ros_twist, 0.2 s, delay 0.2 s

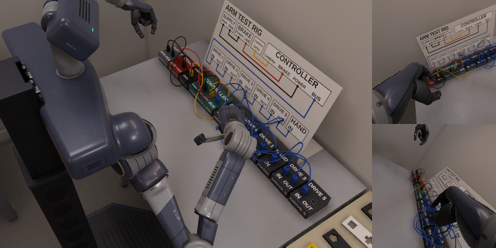R 418 -148 201, 22 35 -91, 44 80 42, 2, tips 16 34 124, 17 59 125, 7 45 62, -10 43 56, -22 42 51. L 380 281 313, 1 -34 -94, -100 -1 0, 15, tips 15 -26 124, 15 -68 125, 7 -43 74, -10 -40 66, -21 -39 59. Base. Camera -115 -774 1117, 35 57 -74, 85 -53 0

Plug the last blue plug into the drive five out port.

right_twist: {linear: {x: 0.086, y: -0.220, z: -0.001}, angular: {x: -0.20, y: -0.43, z: 0.10}}
right_gripper: {position: 0.000}
right_thumb: {thumb_x: 0.000, thumb_y: 0.000, thumb_z: 0.000}
right_index: {index_x: 0.000, index_y: 0.000, index_z: 0.000}
right_middle: {middle_x: 0.000, middle_y: 0.000, middle_z: 0.000}
right_ring: {ring_x: 0.000, ring_y: 0.000, ring_z: 0.000}
right_little: {little_x: 0.000, little_y: 0.000, little_z: 0.000}
left_twist: {linear: {x: 0.001, y: -0.002, z: 0.000}, angular: {x: 0.00, y: 0.00, z: 0.00}}
left_gripper: {position: 0.015}
left_thumb: {thumb_x: 0.000, thumb_y: 0.000, thumb_z: 0.000}
left_index: {index_x: 0.000, index_y: 0.000, index_z: 0.000}
left_middle: {middle_x: 0.000, middle_y: 0.000, middle_z: 0.000}
left_ring: {ring_x: 0.000, ring_y: 0.000, ring_z: 0.000}
left_little: {little_x: 0.000, little_y: 0.000, little_z: 0.000}
cmd_vel: {linear: {x: 0.000, y: 0.000}, angular: {z: 0.00}}
